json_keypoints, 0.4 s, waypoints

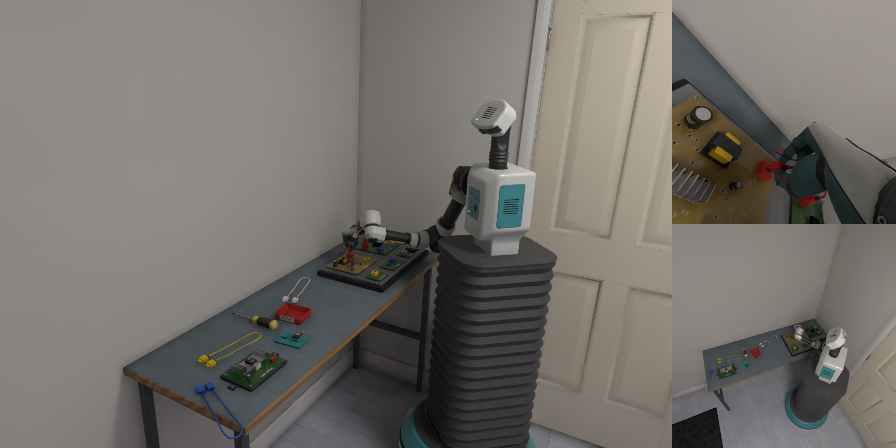R 412 -487 92, -12 -34 -93, 68 -71 17, 1, tips 13 36 124, 16 58 125, 7 45 62, -10 43 56, -22 41 51. Base. Camera 861 1559 888, -17 -93 -31, -98 18 1
{"arm": {"points": [426.8, -445.5, 203.9, 404.9, -479.2, 90.4, 419.0, -493.8, 93.9], "thumb": [13.3, 35.9, 124.0], "index": [15.8, 58.2, 125.4], "middle": [7.0, 44.7, 62.3], "ring": [-9.7, 43.1, 55.9], "little": [-22.0, 41.4, 51.0]}, "base": [0.0, 0.0, 0.000]}

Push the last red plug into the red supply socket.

{"arm": {"points": [426.5, -451.2, 197.6, 401.9, -485.1, 84.6, 415.9, -499.1, 87.6], "thumb": [15.3, 44.7, 121.3], "index": [16.7, 49.4, 122.3], "ring": [-10.2, 42.5, 57.1], "little": [-21.7, 41.4, 51.1]}, "base": [-0.2, -0.7, 0.000]}
